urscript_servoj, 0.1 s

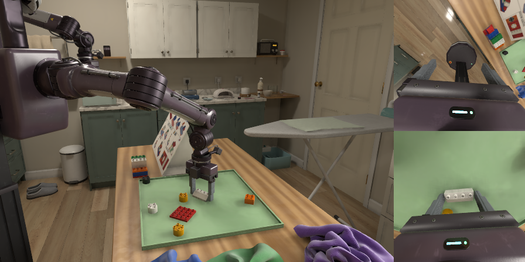R joints 99 96 -123 96 -65 -3 -80, 319 -539 22, 0 0 -100, -18 -98 0, 73. L joints 163 19 -128 119 -48 56 -173, 370 66 370, 0 0 -100, 0 -100 0, 110. Torso joints 740. Base. Camera -440 -956 497, 84 48 -27, 49 -87 -1
servoj([1.7207, 1.6730, -2.1522, 1.6704, -1.1402, -0.0599, -1.3971]) # right
rq_move(87) # right
servoj([2.8495, 0.3310, -2.2389, 2.0743, -0.8349, 0.9695, -3.0109]) # left
rq_move(0) # left
set_torso([0.740])
set_base([0.000, 0.000, 0.0000])

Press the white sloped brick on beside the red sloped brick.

servoj([1.7197, 1.6709, -2.1527, 1.6678, -1.1402, -0.0574, -1.3973]) # right
rq_move(131) # right
set_base([0.000, 0.000, -0.0002])
